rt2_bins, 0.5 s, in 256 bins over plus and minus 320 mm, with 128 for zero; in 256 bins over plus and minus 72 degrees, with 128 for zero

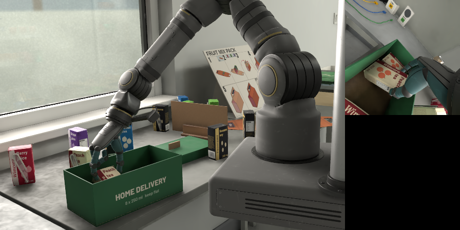R 448 108 73, 0 0 -100, 41 91 0, 34, tips 14 7 104, 13 69 105, 5 37 53. Base. Camera -62 855 408, 40 -89 -23, -91 -40 -4

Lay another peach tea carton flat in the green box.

0 119 109 127 128 128 128 197 127 128 128 128 128 128 128 128 128 128 128 128
